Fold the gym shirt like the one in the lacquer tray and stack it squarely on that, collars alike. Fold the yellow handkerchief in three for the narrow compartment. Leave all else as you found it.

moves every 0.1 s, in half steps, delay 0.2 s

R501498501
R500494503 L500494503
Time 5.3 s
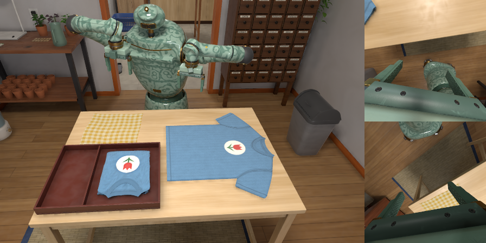C537 R419636538500600500595500470110e360589578 L510657532500600500405500531110e579616550

R501482504e503486506 L501482504e500490503
R501468504497500500500e506470511 L501468504497500500500e500478506
R501454504e509456517 L501454504e499464507
R500446506e513450518 L501446504e499456507
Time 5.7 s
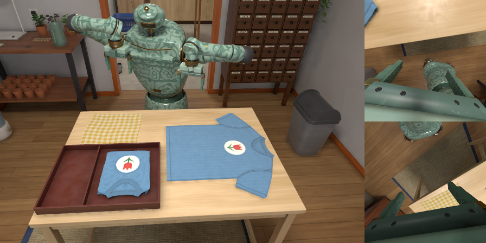C537 R419634538500600500595500469110e360588578 L510655532500600500405500531110e579615550

R500444503e515450520 L501444501e497454509
R500454500e512458514 L500456500e499460507
R499458501e512460514 L500458500e499460507
R500464503e510462513 L500462503e500462508
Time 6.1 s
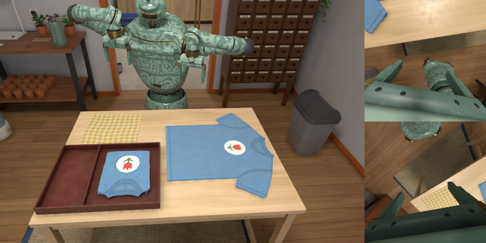C537 R420622539500600499595500470110e363578582 L510644533500600499405500531110e579607552

R500466503e509464511 L500464503e500464508
R500460500e512460511 L500462500e499460507
R500458500e513456512 L500458500e497456509
R500458500e513456512 L500456500e499454510
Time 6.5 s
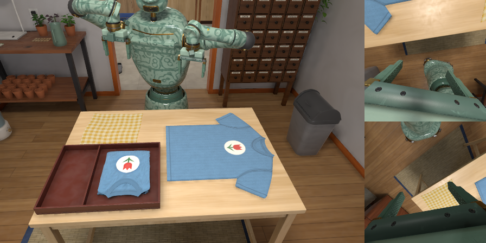C537 R420615539500600499595500470110e365570585 L510636533500600499405500531110e578599553

R500458500e513458512 L500458500e497456509
R499462499e512462511 L500462500e499460507
R499464499e511464508 L500464500e497462506
R499472499500500500500e510466507 L500470500500500500500e497464506
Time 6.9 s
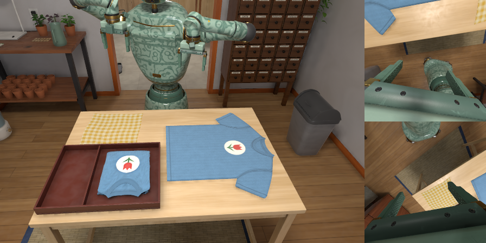C537 R420606538500600499595500470110e367561588 L510627533500600499405500531110e578589555

R500482500e507474504 L500482500e499472504
R499496499
L499500499
R499500499501500501500
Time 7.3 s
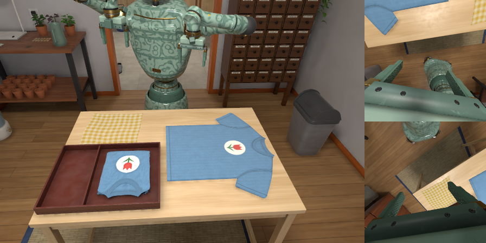C537 R420601538500600500595500470110e369554590 L510622532500600500405500531110e577582556

L500496500500500500500
R501496504500500500500
hold
B501501501
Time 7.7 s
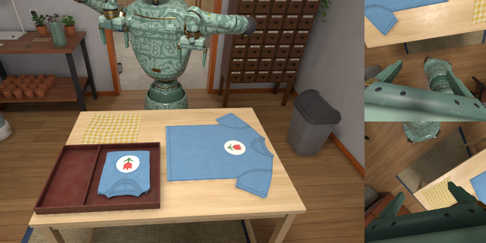C537 R419601538499600500595501470110e370554589 L510622532500600500405500531110e577582556

B504503503
B506506505
B508508507
R503498500 B510510508
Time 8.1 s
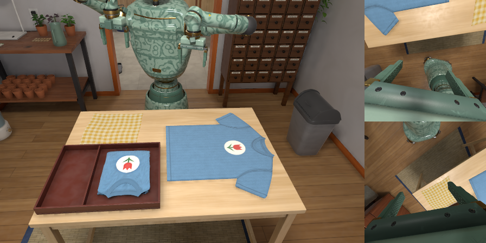C537 R420601536500600500595500470110e370554588 L511622531500600500405500531110e578581555

B512511510
B513513512
B515515513
B517516514
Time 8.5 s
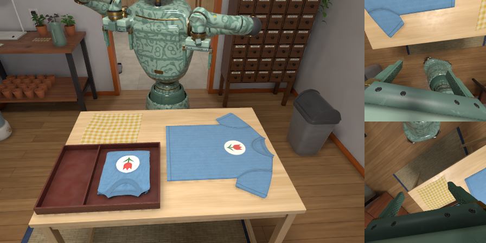C537 R426601529500600500596500473110e374554581 L517622527500600500404500528110e583581553

B519518516
B519519517
B521521518
B522522519
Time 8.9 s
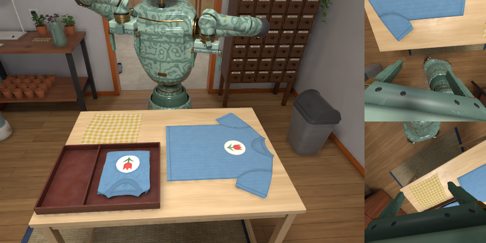C537 R436601518500600500597500477110e382554568 L527622520500600500403500524110e591581549

B523522519
B524523520
B524524521
B524524522
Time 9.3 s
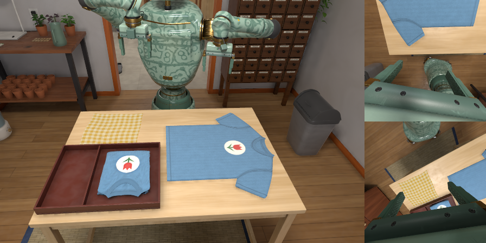C537 R450601505500600500598500482110e392554552 L541622511500600500402500518110e602581544

B525524521
B525524521
B525525521
B525524521
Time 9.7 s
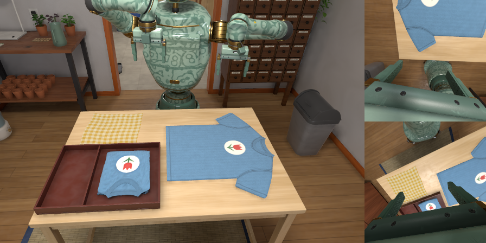C537 R466601491500600500599500489110e405554534 L556622503500600500401500512110e616581540

B527524518
B525523518
B523523520
B521522521
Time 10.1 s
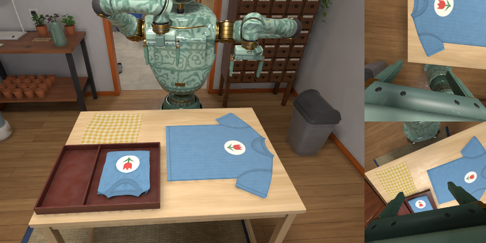C537 R481600479500600500600500494110e422554517 L570621497501600499400501506110e629582537

B521520522
B519518517
R488510483 B517516514
B515515513
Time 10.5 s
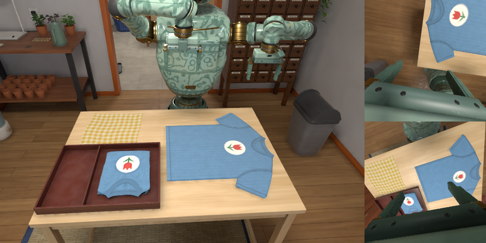C537 R499601468499600500600501500110e435555502 L587622491500600500400500500110e641582532

B513514512
B511512510
B510510508
B508508507
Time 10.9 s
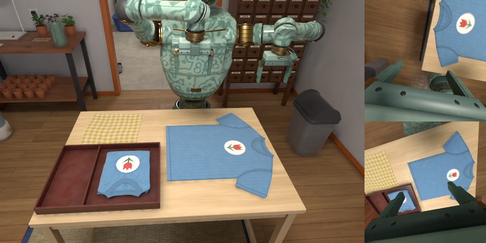C537 R509601461500600500600500504110e445555491 L596622487500600500400500497110e649582530

B506507506
B504505504
B503502502
hold
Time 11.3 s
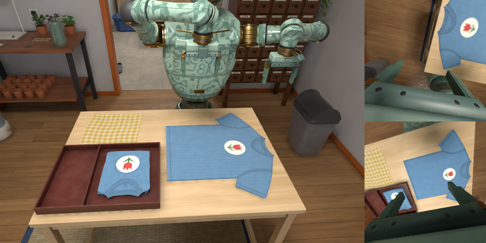C537 R515601458500600500600500506110e451555486 L602622485500600500400500495110e654582529

hold
hold
hold
hold
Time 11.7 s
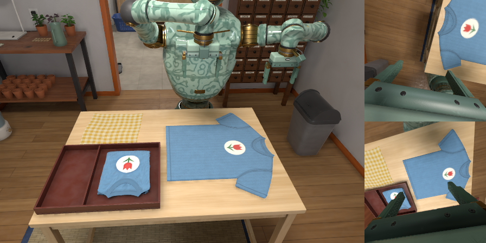C537 R515601457500600500600500506110e452555485 L602622485500600500400500494110e655582529

hold
R497510497500506500500 L497508494500506500500
R493518499500512500494 L494516492500512500494
R487530496500518500500 L491524489500518500500
R484538496500524500494 L488528486500524500490
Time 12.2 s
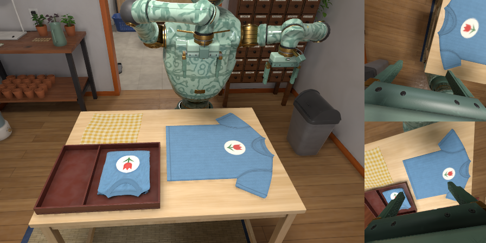C537 R515601457500600500600500505110e451555485 L602622485500600500400500496110e655582529

R482546499501530499500 L486530483500528500500
R480546500501532499496 L486532483500530500495
R480546500500530500500 L484532485500532500500
R482546499500530500495 L484532485500532500496
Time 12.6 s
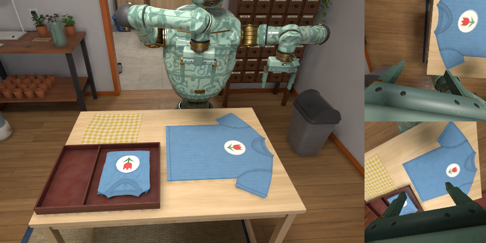C537 R512609458500600500599500488099e447559484 L600627483500600500401501513100e654584526

R482548499500532500500 L486534483500530500500
R480546498500530500496 L486534483500530500496
R479546499500530500500 L486534483500530500500
R479548499500532500496 L486532483500532500495
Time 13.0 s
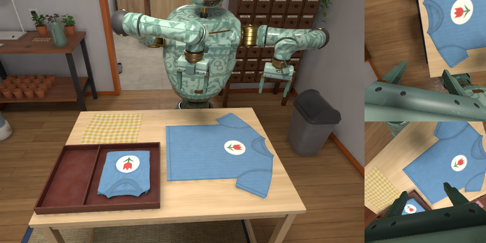C537 R508618458500600499594500465090e442565483 L596633480500600500406501535091e653588522

R480548500501532499500 L486534483500532500500
R482548499503530500495 L486534483500530500496
R480546498500530500500 L486534483500530500500
R480548500500532500496 L486532483500532500495
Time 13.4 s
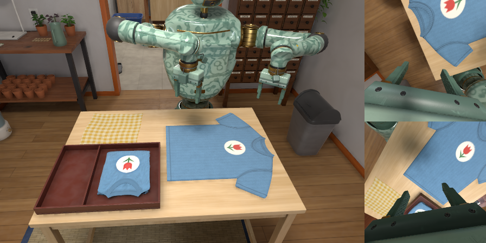C537 R503628459500600500583500445082e437570482 L593640477500600500417500556082e651592518

R480546500500532500500 L484532485500532500500
R482546499500530500495 L486532483500530500496
R480548498500530500500 L486534483500530500500
R479548499501532499496 L486534483500530500496
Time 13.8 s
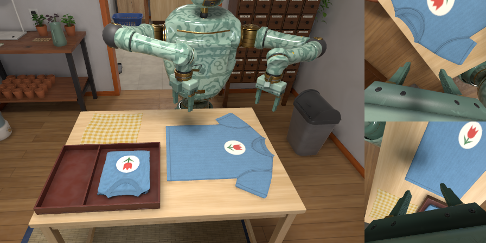C537 R499637459500600500568500427073e433576482 L590646475500600500432500573073e649596514

R480548500501532499500 L486534483500530500500
R482546499500530500495 L486534483500530500495
R482546499500530500500 L484534485500532500500
R480548500500530500496 L486534483500532500496
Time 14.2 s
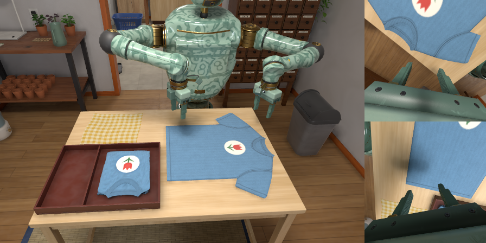C537 R495647460500600500550500413064e428582482 L587653472500600500450500587065e646601511

R480548500500530500500 L486532483500530500500
R479546499501530501496 L487532485500530500496
R480546500501530501500 L486532486500530500500
R482542499500528500500 L487530485500528500500
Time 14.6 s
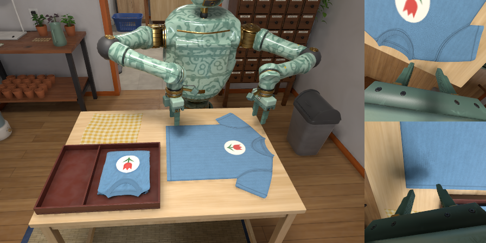C537 R490656460500600500529500404055e425588483 L584659469500600500471500596056e643606508

R486534497500522500500 L490526487500522500500
R491524497500514500500 L493518490500514500500
R497514497500508500500 L497510494500506500500
L499504496500502500497
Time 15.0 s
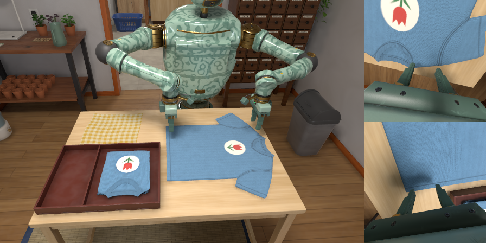C537 R486664460500600500509500400051e422593484 L581665467500600500491500600052e640610505

L499504496500500500497
R500502497
hold
hold
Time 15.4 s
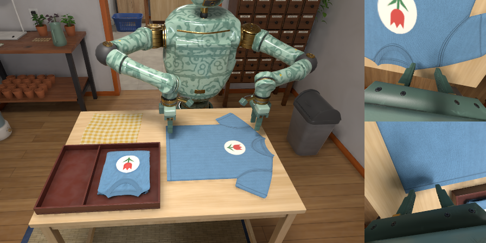C537 R486666461500600500506500400051e422594485 L580666466500600500494500600049e639611505

hold
hold
R500506494 L503506494
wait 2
R501504496
hold
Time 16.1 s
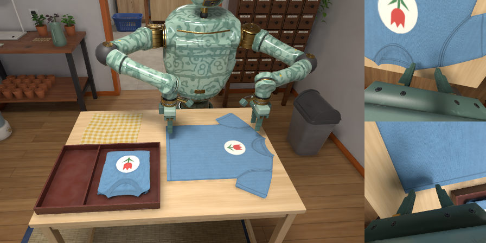C537 R486666460500600500506500400051e422595485 L581666466500600500494500600049e639611505

hold
R500508497 L500508497
R500514497 L500514497
R500524497 L501524499
R500530497 L503530500
R499534499 L503534500
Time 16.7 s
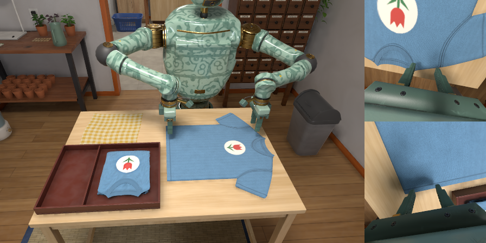C537 R486667460500600500506500400051e422595484 L581667466500600500494500600049e639612505

R499534499 L503534500500502503500
R499528499 L501528499
R499520499 L501520499500500500500
R500512497 L501512499
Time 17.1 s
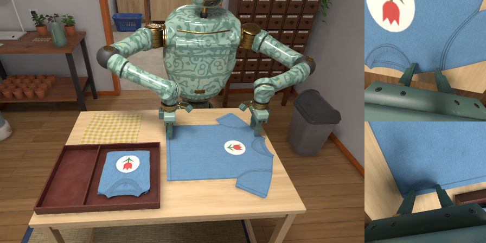C537 R486673460500600500506500400051e423599484 L581673467500600500494500600049e640615506

R500506497500500500497
R501504496500500500496
hold
hold
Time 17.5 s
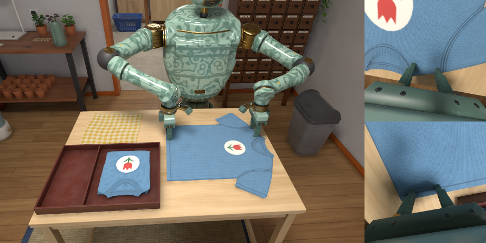C537 R485676461500600500506500400048e423600484 L581676467500600500494500600049e640616507

hold
R500504497
R500506497 L501506496
R500508497500500500503 L501510496
R500510497 L500512497
R500510497 L499510496
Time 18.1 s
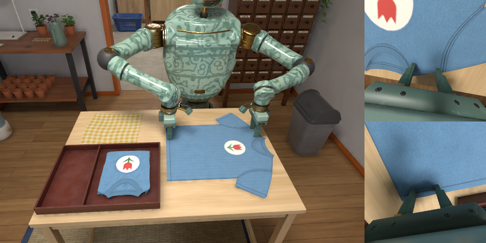C537 R485676460500600500506500400047e423600484 L581676467500600500494500600049e640616507

R500510497 L499510496
L500512497
hold
L500510497
R500512497
hold
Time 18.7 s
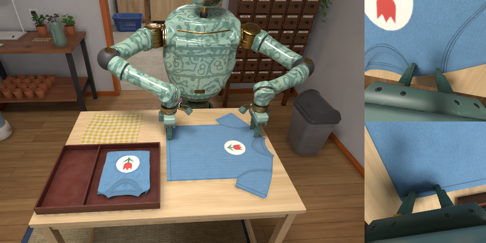C537 R485676460500600500506500400050e423600484 L581677467500600500494500600049e639617507

hold
R500510497500500500493 L500510497500500500495
hold
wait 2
R500510497500500500495 L500512497503500500494
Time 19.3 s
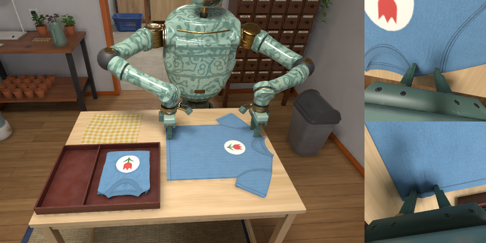C537 R485676461500600500506500400043e423600484 L581677467500600499494501600044e640617507

hold
L500510497
L500510497500500500500
R500510497501500499495 L500510497500500500495
hold
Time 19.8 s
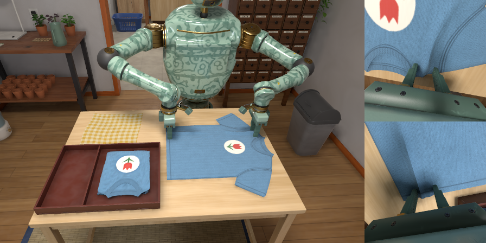C537 R486676461500600499506499400039e423600484 L581677467500600500494500600038e639617507

hold
hold
R499510496501500501495 L500512497501500499495
hold
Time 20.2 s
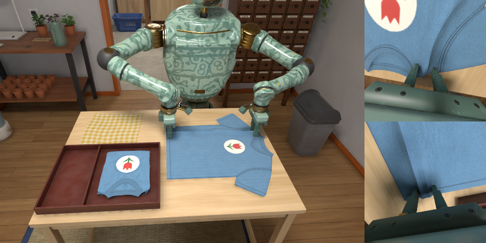C537 R486676461501600500506500400034e422600484 L581677467499600499494501600033e640617507

hold
R500512497500500500500 L500510497
R500512497500500500494 L500510497501500501495
R499510496
hold
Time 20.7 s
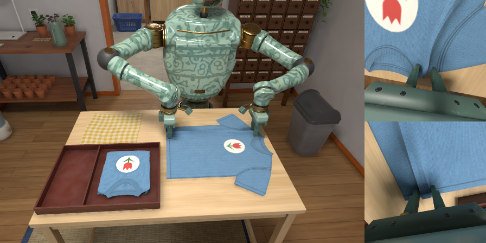C537 R486676461500600500506500400029e423600484 L581677467500600500494500600029e639617507

hold
R500510497500500500495 L501512499501500499494
hold
R500512497
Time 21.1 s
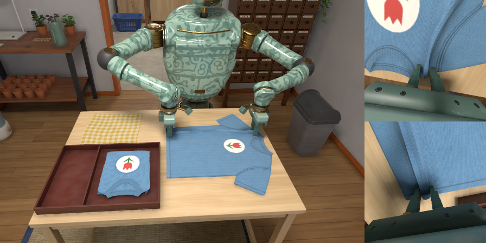C537 R486676461500600500506500400023e423600484 L581677467499600500494500600024e640617507

L500510497
R499510496501500501495 L499510499500502500495
hold
L501512499503500500500
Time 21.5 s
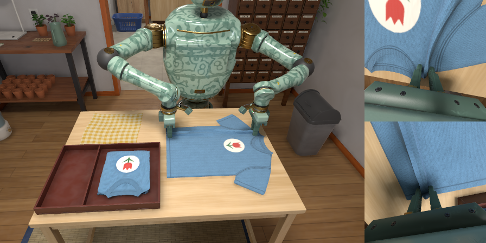C537 R486676461501600499506499400014e423600484 L581677467500600499494501600013e639617507

hold
R500512497500500500495 L501512499503500500496
hold
R500510497 L500510497500500500500
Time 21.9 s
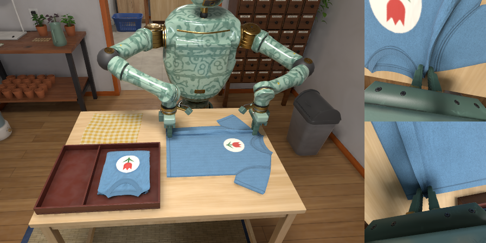C537 R486676460500600500506500400008e423600484 L581677467500600500494500600009e639617507

hold
R500512497501500501497 L501512499501500499497
hold
R500510497 L501512499503500500503
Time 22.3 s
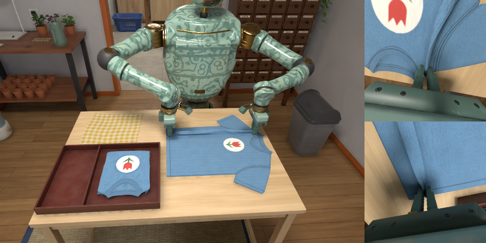C537 R486676460500600499506499400005e423600484 L581677467499600499494501600005e640617507

hold
L500510497500500500495
R500510497501500499490
hold
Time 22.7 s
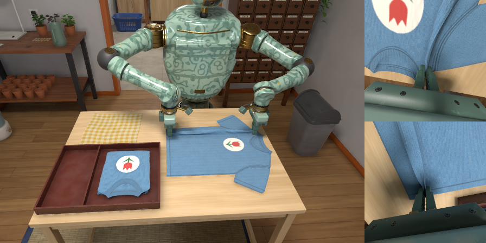C537 R486676460500600500506500400005e423600484 L581677467499600500494500600006e639617507

L501512499
R500512497
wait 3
R499504496 L501502496503500500500
R498494493501500501500 L501492496504500499500
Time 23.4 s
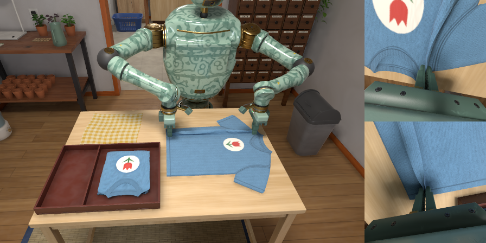C537 R486676460501600500506500400004e423600484 L581677467499600499494501600003e640617507

R498480490 L501478490
R500468486 L503464486
R500462480 L502460480
R501460476 L501460476
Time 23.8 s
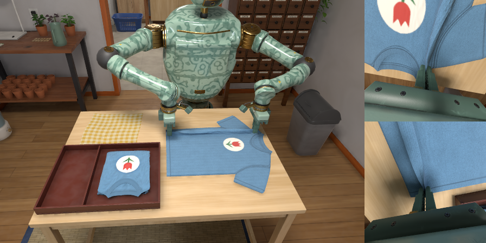C537 R485673459500600500506500400004e423599484 L582673466500600500494500600003e639615506

R502460472 L501460470
R502462466 L502460466
R502462463 L502462463
R503462462 L502464463
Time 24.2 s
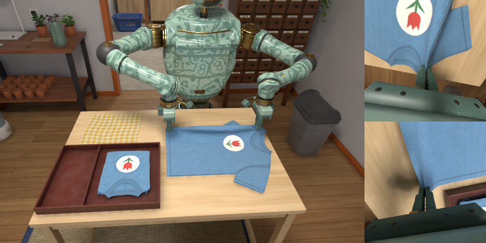C537 R485664455500600500506500400004e423594484 L582663461500600501494499600003e638610504

R502464463 L502464463
R504464465 L502464463
R502462466499500501500 L501464465
R502462463 L501464465
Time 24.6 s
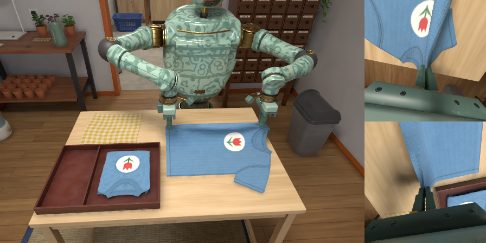C537 R486655448500600500506500400004e426589483 L582655454500600501494499600003e636605500

R504464465497500500500 L504464465497500500500
R502464463 L502464463
R502464463497500500500 L502464463496500499500
R502464463494500500500 L501464462494500500500
